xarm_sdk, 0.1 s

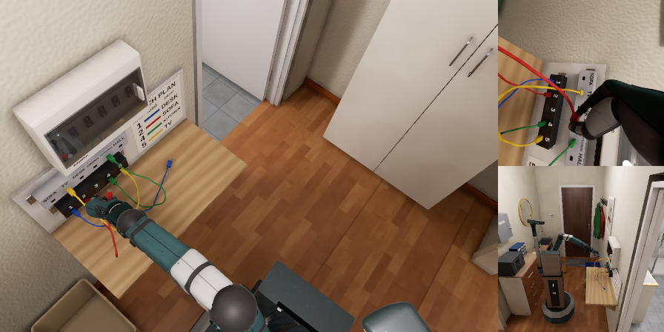R -15 -635 284, -56 -44 -71, 62 -79 0, 4, tips 16 33 124, 16 58 126, 6 45 63. Base. Camera 172 -108 1373, -44 -21 -87, -59 80 11
arm.set_servo_cartesian([-14.6, -635.0, 284.4, 180.0, 45.0, 38.2])
arm.set_gripper_position(38)
arm.move_thumb(15.7, 32.5, 123.9)
arm.move_index(15.7, 58.4, 125.6)
arm.move_middle(6.3, 45.3, 63.5)
base.move(0.0, 0.0, 0.0)

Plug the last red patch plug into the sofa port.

arm.set_servo_cartesian([-14.6, -635.0, 284.3, 179.9, 44.8, 38.2])
arm.set_gripper_position(0)
arm.move_thumb(16.6, 43.1, 120.7)
arm.move_index(17.9, 47.9, 121.2)
arm.move_middle(6.2, 45.2, 63.3)
base.move(-58.6, -2.4, 5.1)
